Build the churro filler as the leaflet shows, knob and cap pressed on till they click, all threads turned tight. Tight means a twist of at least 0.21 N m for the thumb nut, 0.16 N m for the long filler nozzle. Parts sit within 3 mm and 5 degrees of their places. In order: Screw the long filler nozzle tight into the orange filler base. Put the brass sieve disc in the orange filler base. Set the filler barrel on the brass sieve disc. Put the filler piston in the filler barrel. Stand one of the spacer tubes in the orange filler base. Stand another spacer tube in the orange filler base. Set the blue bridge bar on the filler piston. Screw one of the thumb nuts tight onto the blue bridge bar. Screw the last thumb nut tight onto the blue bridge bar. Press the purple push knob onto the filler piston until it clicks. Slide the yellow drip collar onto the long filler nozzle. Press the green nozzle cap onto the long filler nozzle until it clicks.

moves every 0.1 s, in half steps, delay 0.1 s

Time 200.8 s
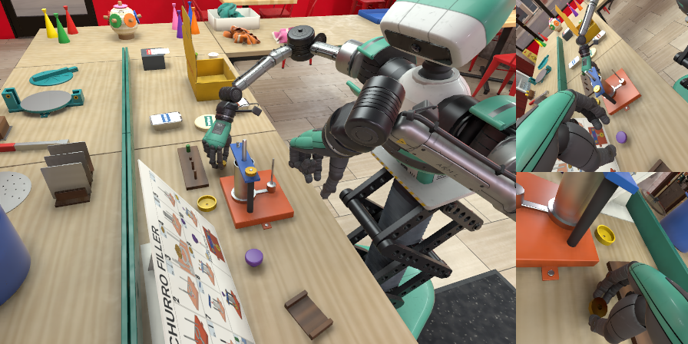C539 R475667471500600500461500408022t515528624i524564625m506564625r490540563l479539557e546593549 L529596360500600499533499406030t515476625i524431625m507431625r490460566l479461560e613581322

R511396491r500500497l500500498e487472485
R514386485e486470483
R522388474t502517495r500501497l500501498e480472477
R528392461e477466472
R539408443e467466463
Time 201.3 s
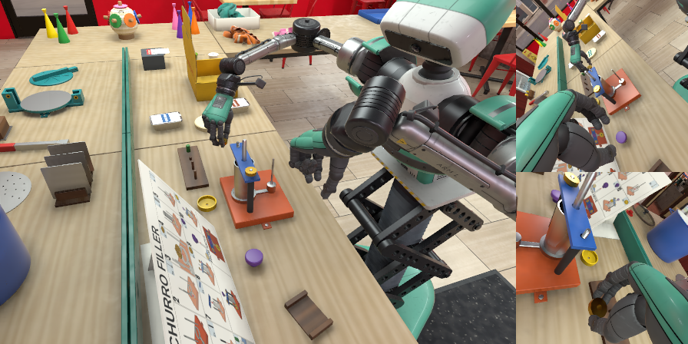C539 R477641468500600500461500408022t515527624i524564626m506564625r490540559l479540553e548587551 L530596360500600499533499406030t515476625i524431625m507431625r490460566l479461560e613581322

R547424429m499492497r499501499l500501498e465464455
R550444423e461464449
R546460427
R534488451r500501499
R520508475
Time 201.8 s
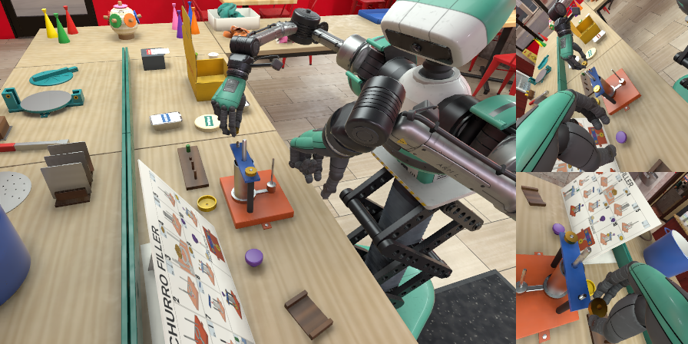C539 R487623450500600500461500408022t515527624i524564626m506564625r490541557l478541551e544578545 L530596360500600499533499406030t515476625i524431625m507431625r490460566l479461560e613581322

R510512494
R507506500
hold
hold
R503506501
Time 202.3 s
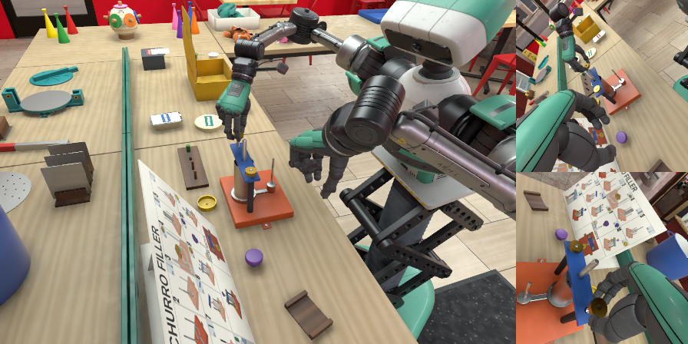C539 R490624446500600500461500408022t515527624i524564626m506564625r490542556l478541551e543578544 L529596360500600499533499406030t515476625i524431625m507431625r490460566l479461560e613581322

R502510499499500498500
R502512499498500497500
R502512499
R503512501499500498500
R503512501
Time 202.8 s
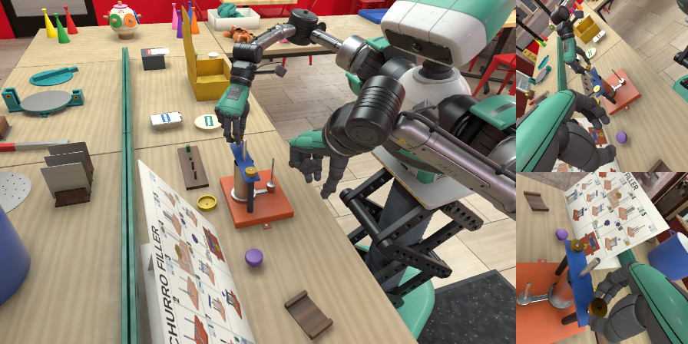C539 R489627446502600499461500408022t515527624i524564626m506564625r490542556l478541551e543578544 L529596360500600499533499406030t515476625i524431625m507431625r490460566l479461560e613581322

R504512502
R504514502
R504514502
R505514501
hold
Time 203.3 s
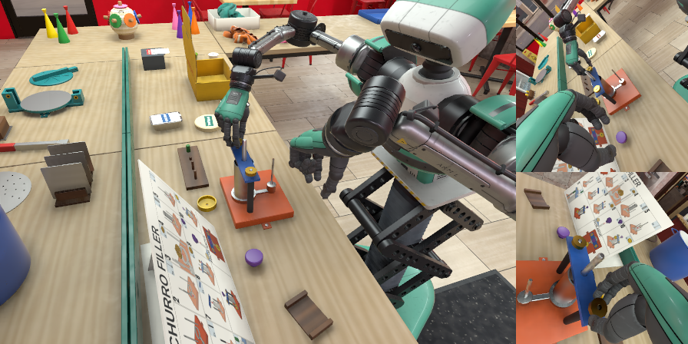C539 R489630446502600499461500408021t515527624i524564626m506564625r490542556l478541551e543580544 L529596360500600499533499406030t515476625i524431625m507431625r490460566l479461560e613581322

hold
R503506501
R503508501
hold
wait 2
R504508502500524500500t501517495m500494498r500501499
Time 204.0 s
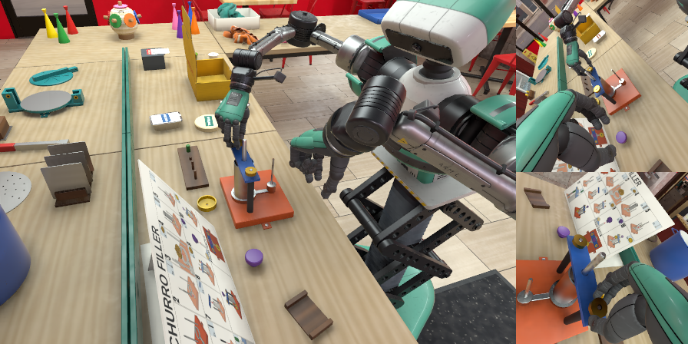C539 R489630446502600499461500408021t515527624i524564626m506563625r490542556l478541551e542580544 L530596360500600499533499406030t515476625i524431625m507431625r490460566l479461560e613581322

R504508502500550500500e493480483
R504508502500572500500e490476478 L503500501
R503508501502584499500e482474469
R503508501502596499500e466496457
R503508501502608499500e452500437
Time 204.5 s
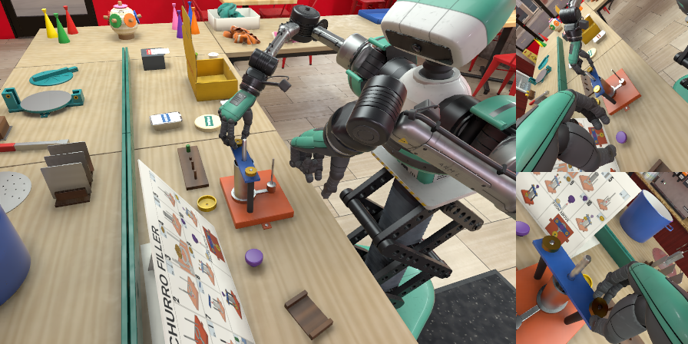C539 R489630446502600497420500440021t514527624i524564626m506564625r490543556l478541551e544576544 L530595360500600499533499406030t515476625i524431625m507431625r490460566l479461560e613581322

R501508502501610502500e447492420
R503506501501592502500e453482414
R503506501501564502500t502510497i499494498m500496498
R501508502502532499500t501502500i500499500m500499500
R497506502502512499500t500499500i500501500m500501500
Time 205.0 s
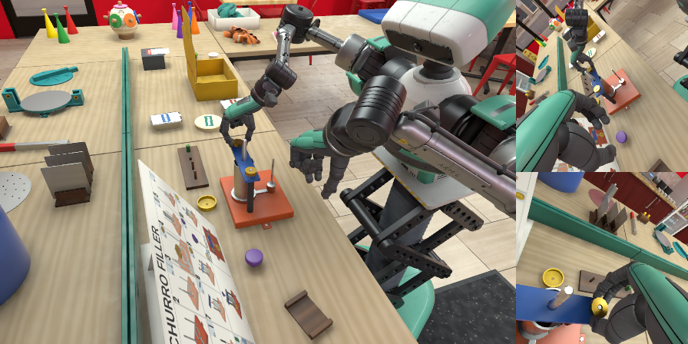C539 R489631446499600497401499511022t513527624i524563626m506564625r490543556l478541551e536573531 L530596360500600499533499406030t515476625i524431625m507431625r490460566l479461560e613581322

R486504504t501499500i500502500m500502500
R477500500t501499500i500503500m500503500
R476498491t501501499i500504500m500503500
R477500483t502501499i500509500m500508500r500498502l500499501
R475500484t504504499i500508500m500508500r500499503l500499503
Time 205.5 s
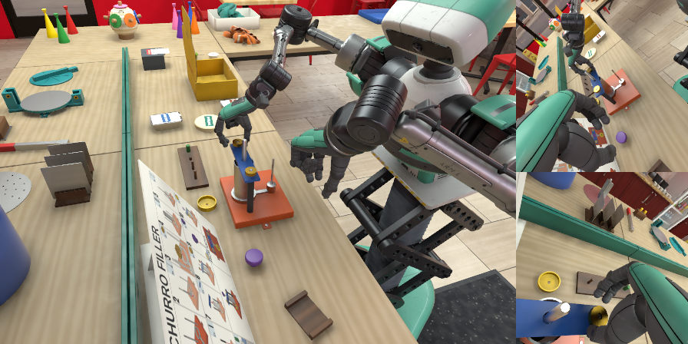C539 R486631445500600498401500513039t512513625i524567626m506567625r490543556l478541551e534573528 L530595360500600499533499406030t515476625i524431625m507431625r490460566l479461560e613581322

R471500494r500498507l501498507
R471500505t503510500
R475502517t500511500m501500500
R485502527t497510499r500500502l500500502
R495502531t495507499r500500502l500500502e499506503
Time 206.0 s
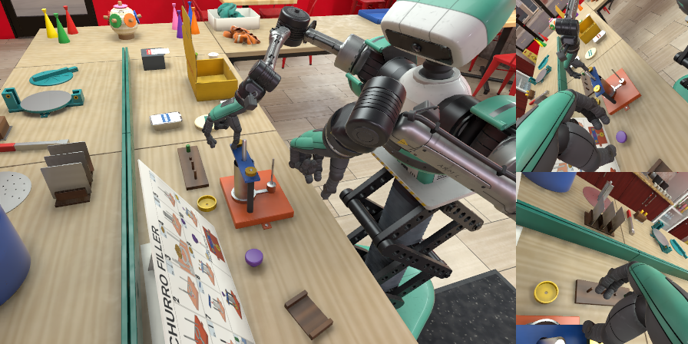C539 R479631444500600498401500513041t520519625i524575626m506574625r490540563l479539558e533573526 L530596359500600500533500406030t515476625i524431625m507431625r490460566l479461560e613581322

R507502533t493503499r500500502e501506506
R519502528t492498500r500500502e501506506
R526504522t493494501e500506504
R531504510t495491501
R533504497t497489502
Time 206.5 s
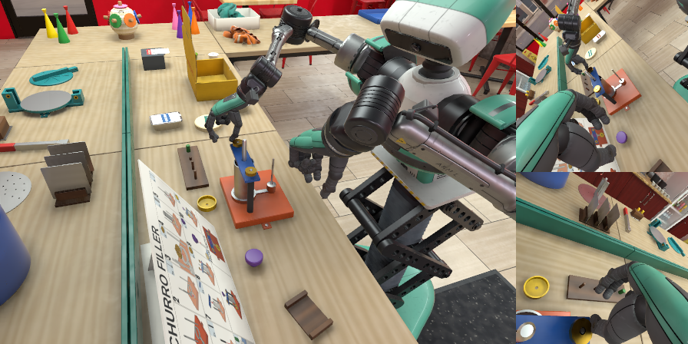C539 R481631451499600497401500514032t513528623i524575626m507574625r490540566l479539559e536574532 L529596360500600499533499406030t515476625i524431625m507431625r490460566l479461560e613581322

R530502485t500487502
R523500475t502488501
R514500471t506491501
R501500469t508495501
R489500474t509500501
